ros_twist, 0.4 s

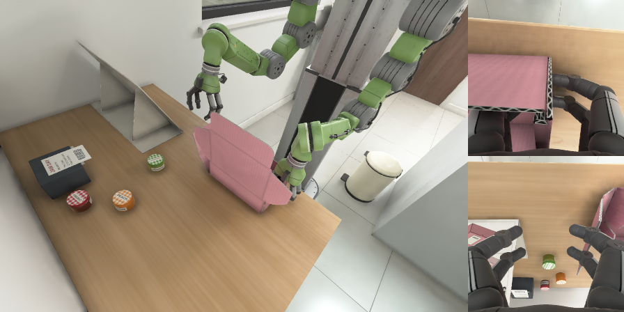R 489 -283 131, 23 -1 -97, 3 100 0, 64, tips 18 -40 141, 18 40 141, -18 40 141, -18 -40 141. L 503 104 3, 13 -4 -99, 3 100 -4, 5, tips 18 11 129, 18 -10 129, -18 -10 129, -18 11 130. Base. Camera 981 202 619, -59 -37 -72, -63 77 11

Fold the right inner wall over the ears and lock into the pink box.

right_twist: {linear: {x: -0.001, y: 0.092, z: -0.040}, angular: {x: 0.36, y: 0.14, z: 0.02}}
right_gripper: {position: 0.064}
right_thumb: {thumb_x: 0.000, thumb_y: 0.000, thumb_z: 0.000}
right_index: {index_x: 0.000, index_y: 0.000, index_z: 0.000}
right_middle: {middle_x: 0.000, middle_y: 0.000, middle_z: 0.000}
right_ring: {ring_x: 0.000, ring_y: 0.000, ring_z: 0.000}
left_twist: {linear: {x: 0.000, y: 0.000, z: 0.000}, angular: {x: 0.00, y: 0.00, z: 0.00}}
left_gripper: {position: 0.000}
left_thumb: {thumb_x: 0.000, thumb_y: 0.000, thumb_z: 0.000}
left_index: {index_x: 0.000, index_y: 0.000, index_z: 0.000}
left_middle: {middle_x: 0.000, middle_y: 0.000, middle_z: 0.000}
left_ring: {ring_x: 0.000, ring_y: 0.000, ring_z: 0.000}
cmd_vel: {linear: {x: 0.000, y: 0.000}, angular: {z: 0.000}}
